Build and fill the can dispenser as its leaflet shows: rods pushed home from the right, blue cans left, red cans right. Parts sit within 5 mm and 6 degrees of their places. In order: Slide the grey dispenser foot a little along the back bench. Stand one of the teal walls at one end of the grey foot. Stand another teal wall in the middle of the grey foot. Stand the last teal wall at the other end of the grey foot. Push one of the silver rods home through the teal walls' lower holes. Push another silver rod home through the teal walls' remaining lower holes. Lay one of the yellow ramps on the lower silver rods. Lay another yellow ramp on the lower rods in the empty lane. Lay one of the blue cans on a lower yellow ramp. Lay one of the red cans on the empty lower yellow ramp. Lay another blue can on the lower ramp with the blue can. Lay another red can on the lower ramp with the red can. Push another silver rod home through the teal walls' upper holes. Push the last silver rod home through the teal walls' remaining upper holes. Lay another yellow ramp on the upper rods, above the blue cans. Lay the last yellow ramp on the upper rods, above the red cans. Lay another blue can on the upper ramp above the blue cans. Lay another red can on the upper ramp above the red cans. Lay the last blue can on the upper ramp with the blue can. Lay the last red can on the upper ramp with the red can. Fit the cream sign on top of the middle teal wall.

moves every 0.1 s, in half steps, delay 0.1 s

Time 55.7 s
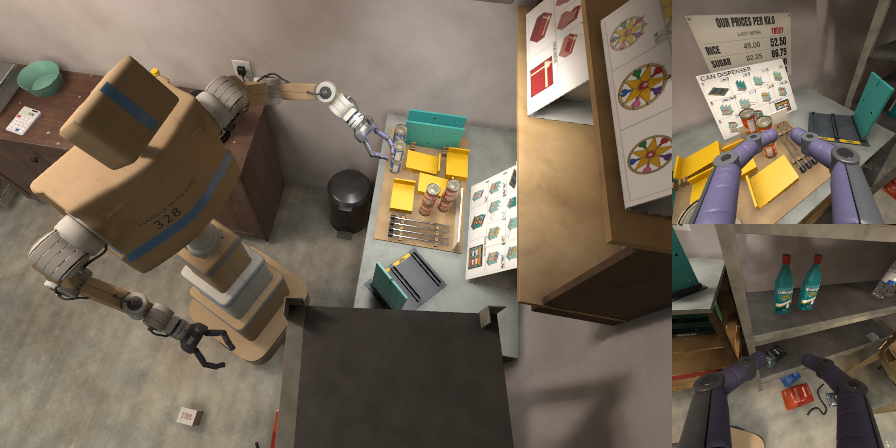C564 R408825297576552462459494409040t500471646i500528647e304772341 L540790463571535439434502424013t500515646i500485646e435756504

B502510546
B503513559
L497498501498500499500 B503515567
L498498499 B503515571
B503515571
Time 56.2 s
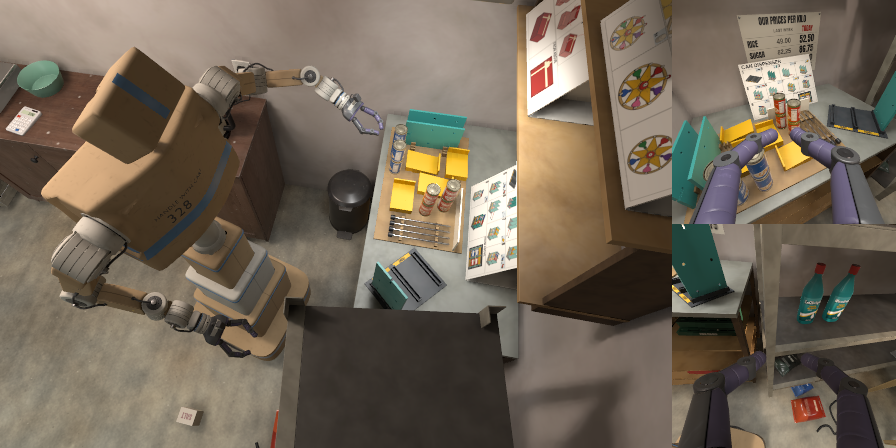C564 R429825308582552476475494403040t500471646i500528647e318772334 L530790494581535452448502414013t500515646i500485646e419756516

B504514566
B503512557
B502509543
B501506528
B502503512
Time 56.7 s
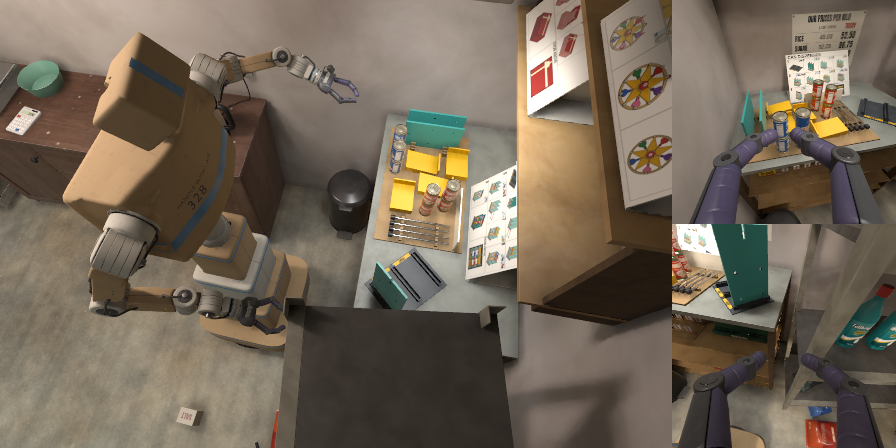C564 R451825327585552494496494400040t500471646i500528647e337772327 L509790531589534471468501405013t500515646i500485646e397756528

B507503503
B516505500
B526507499
B534509499
B542511499
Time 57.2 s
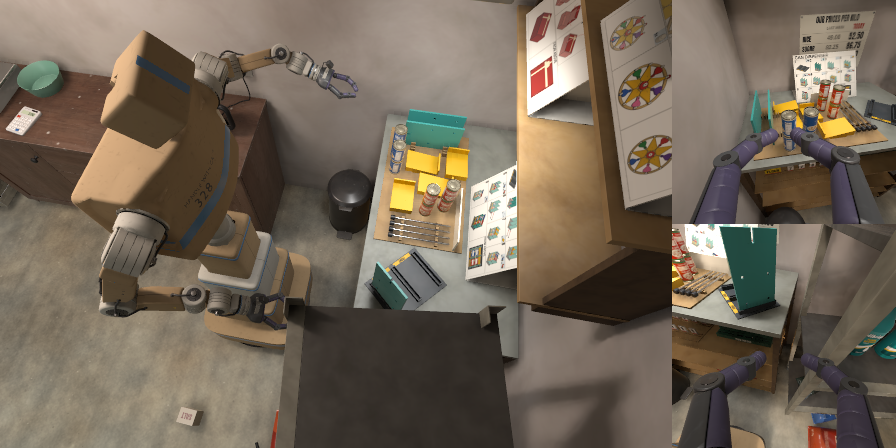C564 R459825330585552496499494400040t500471646i500528647e346772328 L512790535590534473471502404013t500515646i500485646e401756530

B546513499
B547513500
B546513500
B543512500
B535510500
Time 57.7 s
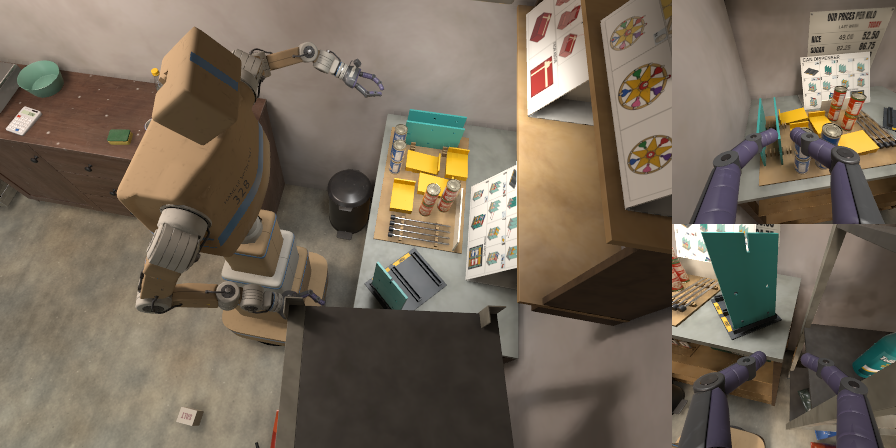C564 R484825332585552496499494400040t500471646i500528647e370772330 L537790537590534473470501404013t500515646i500485646e425756532

B527508500
B516504500
hold
hold
hold
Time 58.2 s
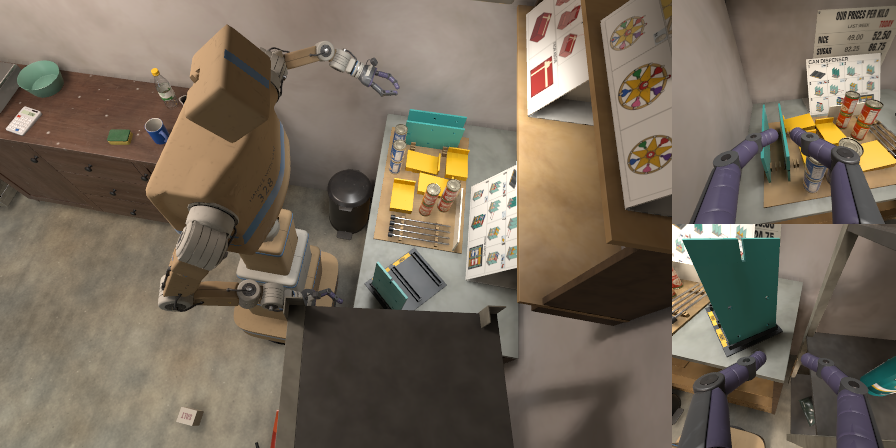C564 R496825333585552496499494400040t500471646i500528647e382772331 L550791538590534473470501404013t500515646i500485646e436756533

hold
hold
hold
hold
hold
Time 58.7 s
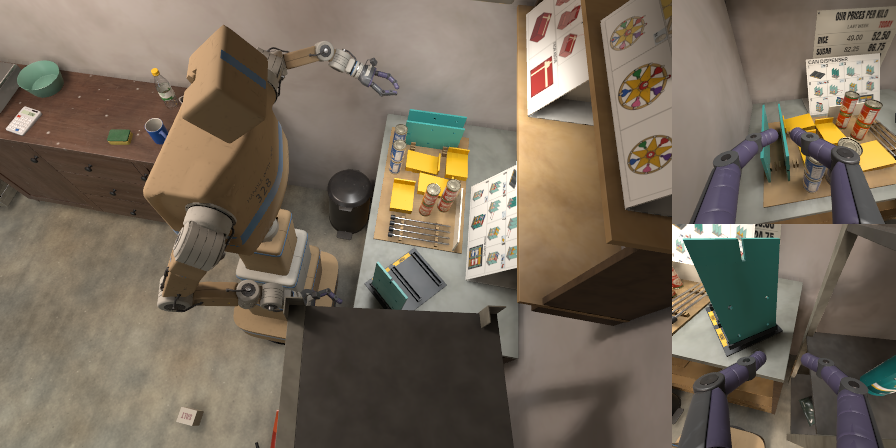C564 R496825333585552496499494400040t500471646i500528647e382772331 L550791538590534473470501404013t500515646i500485646e437756533

hold
R498502499 L498500499
R498512499e500514509 L498510499e504518496
R499524497e498528513 L499522497e504536493
R499534497e497540514 L499532497e504546493
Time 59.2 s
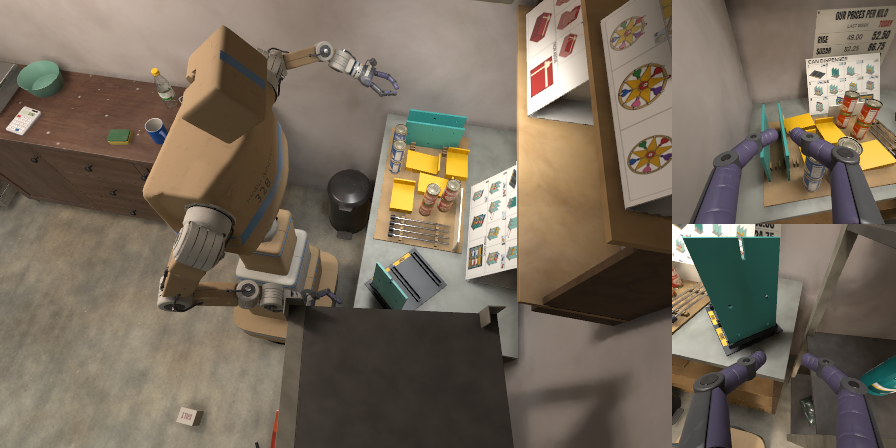C564 R496827333585552496499494400040t500471646i500528647e382773332 L549792538590534473470501404013t500515646i500485646e437757532

R498540499e500542513 L499538497e505548494
R498552499e503544513 L498550499e506550492
R498552499e504544511 L498550499e505550494
R499542497e501542507 L499542497e504546497
R499538497e499542506 L497538496e501544498
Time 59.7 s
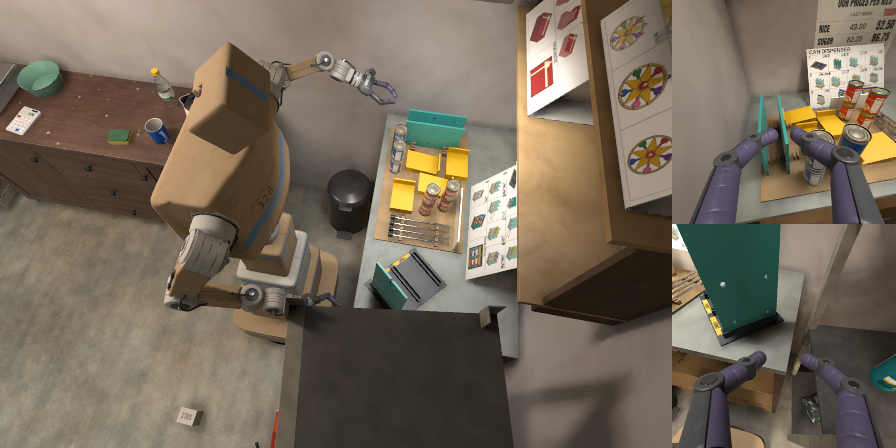C564 R496839333585552496499494400040t500471646i500528647e382784335 L549804538590534473470501404013t500515646i500485646e439770530

R498542499e499544506 L497538496e502546496
R498540499e499542506 L498536499e503546499
R498540499e499542506 L498538499e503544499
R498542499e499542506 L498540499e504544497
R498540499e500542504 L499538497e504546497
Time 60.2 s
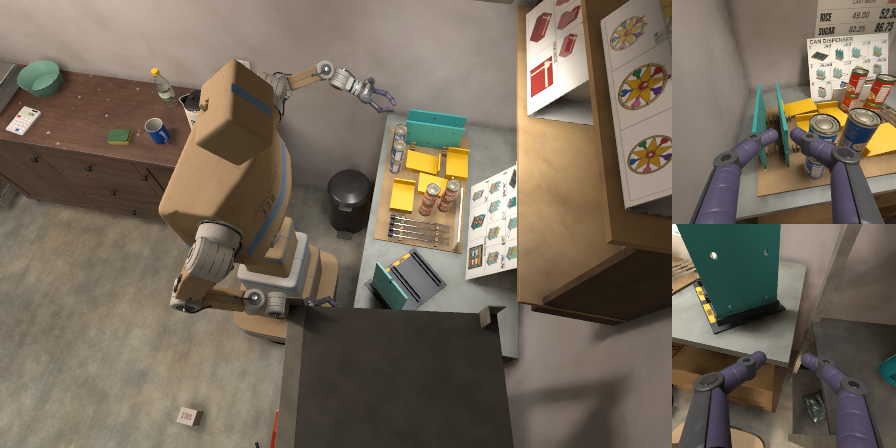C564 R496850333585552496499494400040t500471646i500528647e382795336 L549815538590534473470502404013t500515646i500485646e439782530

R499538497e500542504 L499536497e503544499
R499542497e499544506 L498540499e501544498
R499540497e499544506 L498540499e503546499
R498540499e499542506 L498540499e504546497
R498542499e499542506 L497540496e502546496
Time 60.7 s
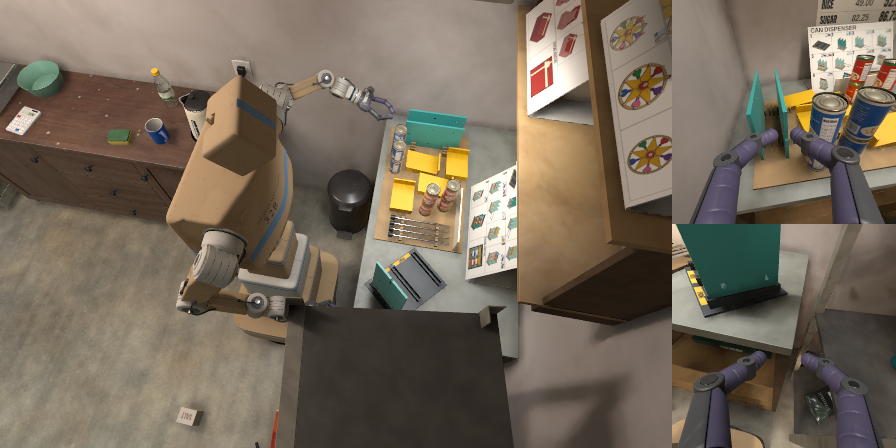C564 R496861333585552496499494400040t500471646i500528647e382807338 L549826538590534473470501404013t500515646i500485646e439794529

R498542499e499542506 L497538496e501544498
R498538499e499542506 L499536497e503544499
R498538499e499542506 L500536500e504544497
R499536497e498542508 L498534499e504544497
R499526497e498538508 L498524499e501540498
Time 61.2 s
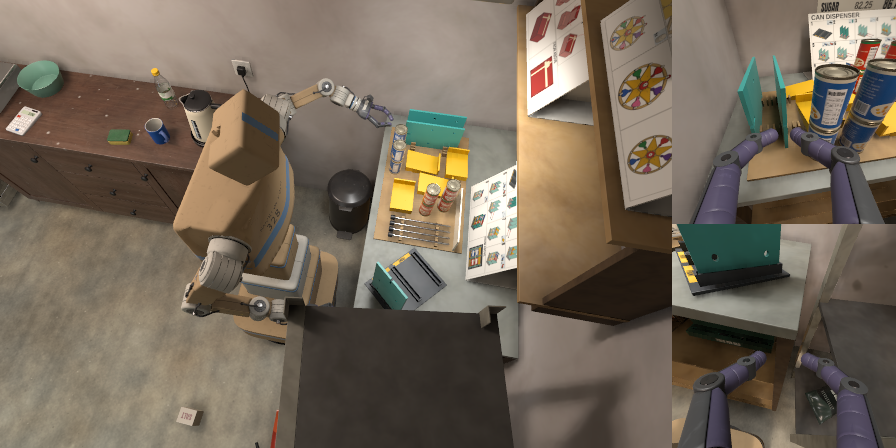C564 R496872333585552496499494400040t500471646i500528647e382818339 L549837538590534473470501404013t500515646i500485646e440806528

R498514499e498524508 L499512497e503526499
Re499508506
hold
R499498497
hold
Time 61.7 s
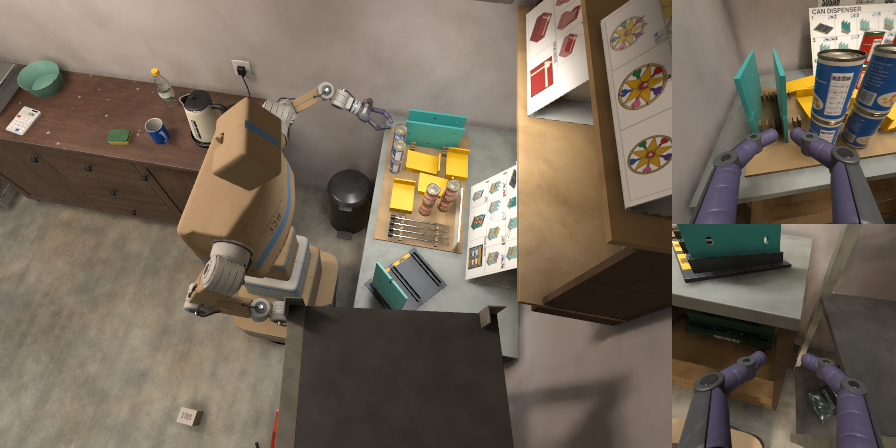C564 R496876333585552496499494400040t500471646i500528647e382823341 L550841538590534473470501404013t500515646i500485646e440812528

hold
L491500522499496497500
L490504547497492496500
L511516555496488494500
L536526549497486492500
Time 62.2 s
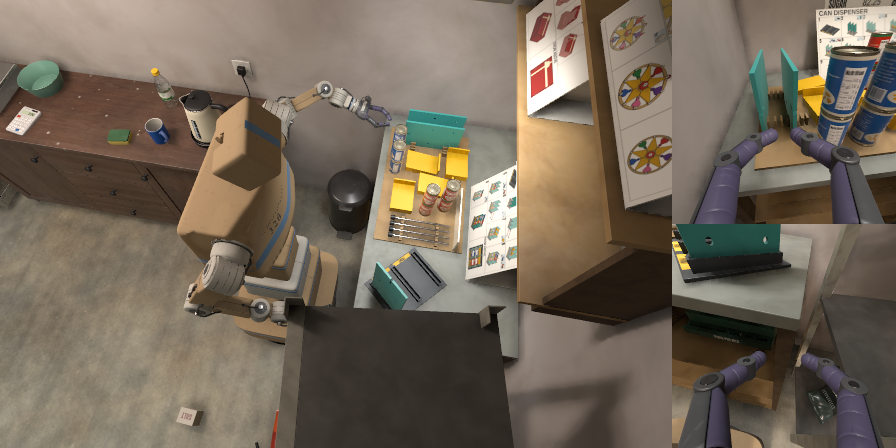C564 R496876333585552496499494400040t500471646i500528647e382823340 L549842544591532476474501403013t500515646i500485646e440811529

L543528530499488493500
L535520515500490496500
L520510505
L504502500
hold
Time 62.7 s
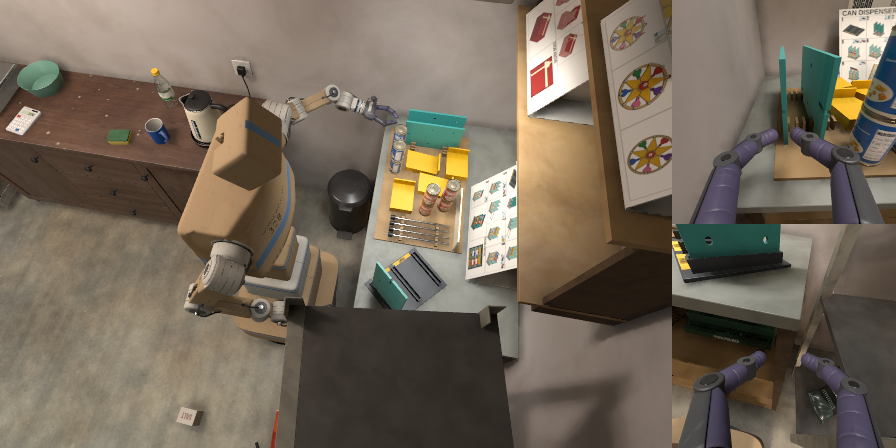C564 R496876333585552496499494400040t500471646i500528647e382823340 L557848550595527482482500402013t500515646i500485646e450811528

hold
L517502493
L535508488
L544510488
L544510488
L538508490
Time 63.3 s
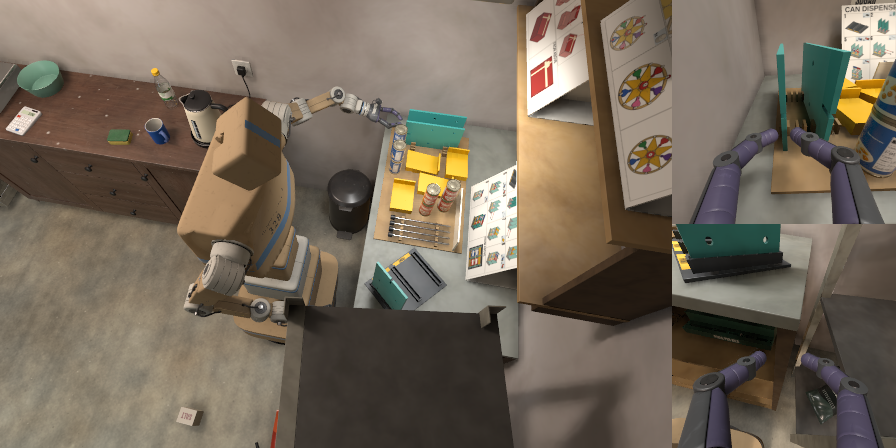C564 R496876333585552496499494400040t500471646i500528647e382823340 L563850549595527482482500402013t500515646i500485646e457811528

L526506493
L521502495
L518500496
L511498496
hold
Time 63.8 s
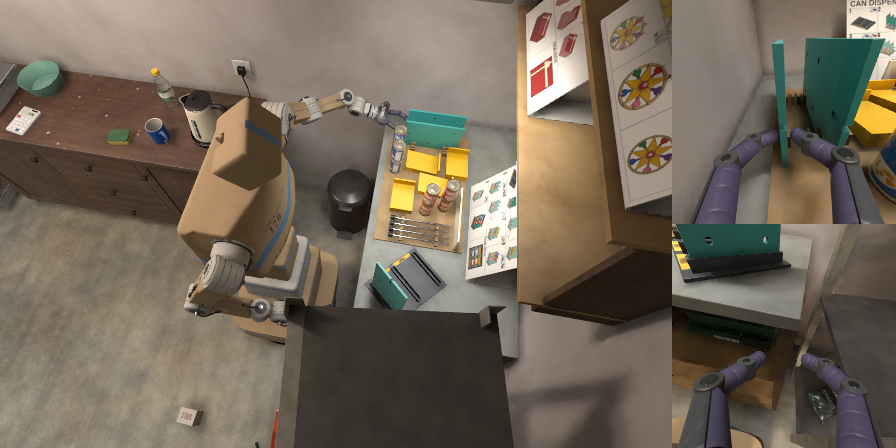C564 R496876333585552496499494400040t500471646i500528647e382823340 L571852547595527482482500402013t500515646i500485646e466808527

hold
hold
hold
Lt500495500i500505500
hold
Lt500495500i500505500
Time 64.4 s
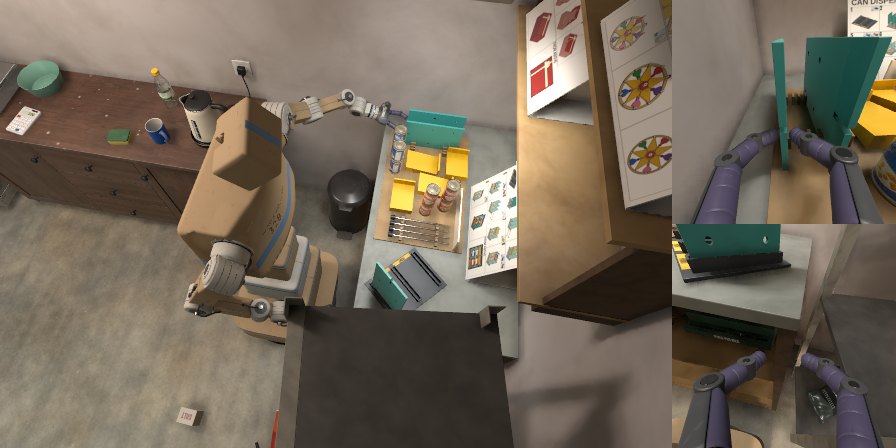C564 R496876333585552496499494400040t500471646i500528647e382823340 L572852547595528483482500402008t500513646i500487647e467808527

Li500502500
Lt500493497i500511495
Lt500485492i500522488
Lt500480489i500530482
hold
L496496498
hold
L496486498
L496466498
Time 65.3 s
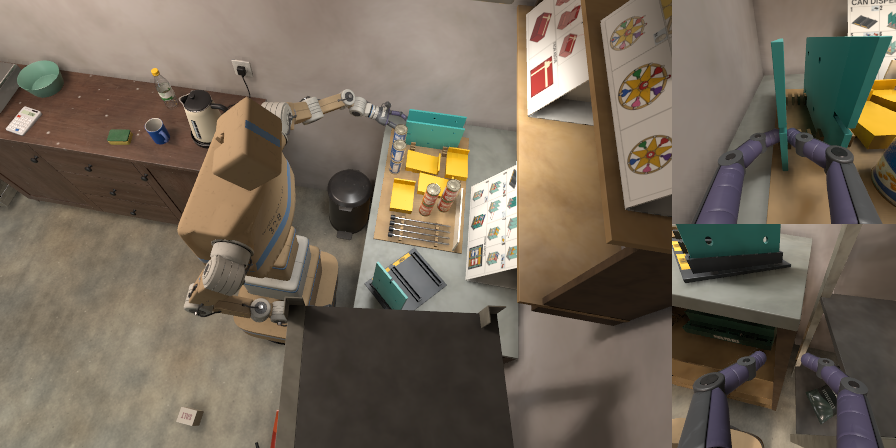C564 R496876333585552496499494400040t500471646i500528647e382823340 L572852547594528483482500402002t500509645i500491646e467808527

L496446498
L496434498499500497500
L497428496
L499424497
L498420499
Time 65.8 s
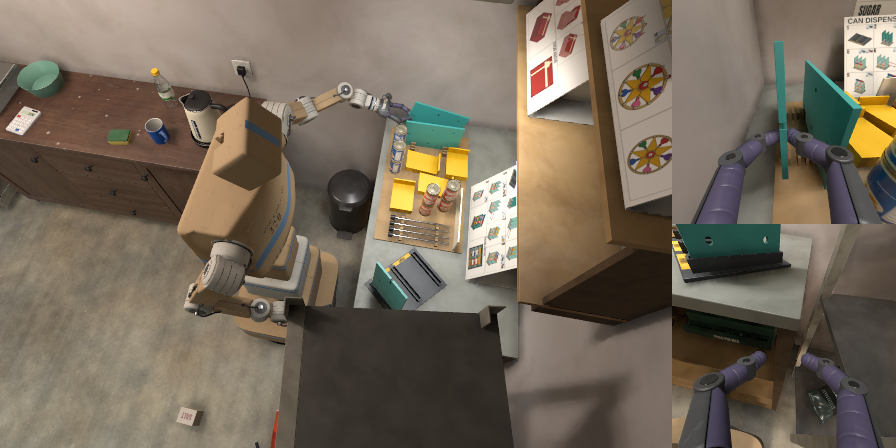C564 R496876333585552496499494400040t500471646i500528647e382823340 L572838547595527483482500402001t500509645i500491646e461809528

L498424499
L496430498499500497500
L498440499
L498448499
L499450497
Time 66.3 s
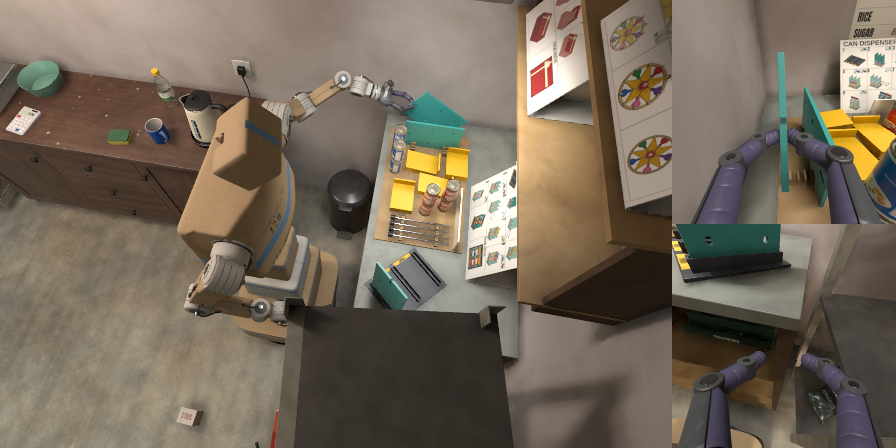C564 R496876333585552496499494400040t500471646i500528647e382823340 L572821547595527483482500402001t500509645i500491646e459807530

L496450498
L496450498
L496446498499502497500
L499438497
L499426497
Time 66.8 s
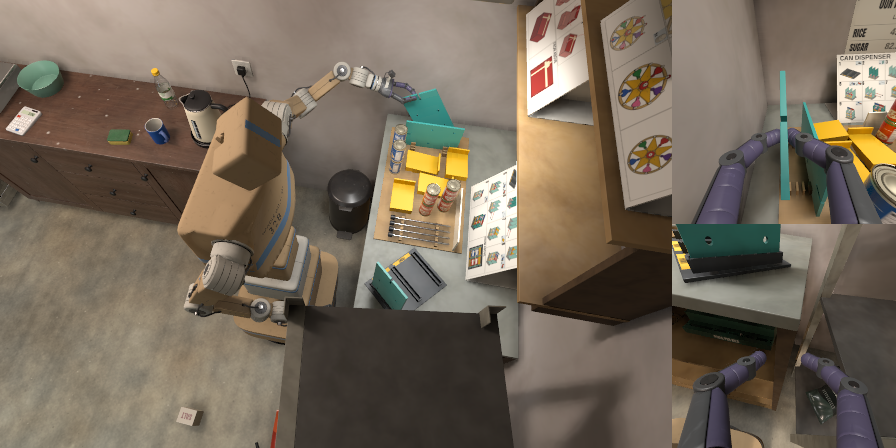C564 R496876333585552496499494400040t500471646i500528647e382823340 L572808547595526482482500402000t500509645i500492645e460804533

L496412498501500498500t500481490i500526485
L496406498
L496408498499500497500
L496422498499500497500
L496442498
